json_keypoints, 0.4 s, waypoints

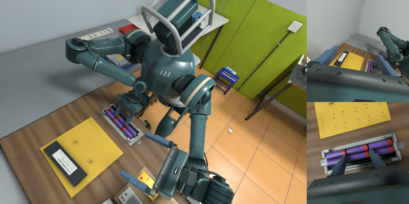R 321 14 40, 50 0 -87, 0 -100 0, 64. L 453 252 306, 28 -95 -16, -96 -29 2, 110. Base. Camera 567 331 715, -52 -34 -78, -70 70 16
{"right": {"points": [261.0, 13.3, 143.9, 320.9, 55.4, 40.0, 321.3, -28.3, 40.0]}, "left": {"points": [418.9, 365.5, 325.2, 390.5, 233.2, 306.8, 515.0, 270.7, 304.6]}, "base": [0.0, 0.0, 0.000]}

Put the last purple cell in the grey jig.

{"right": {"points": [261.2, 14.1, 142.1, 320.6, 63.7, 38.0, 321.2, -35.1, 38.1]}, "left": {"points": [418.7, 365.5, 324.7, 390.3, 233.3, 306.4, 514.7, 270.8, 304.2]}, "base": [-0.2, 0.3, 0.000]}
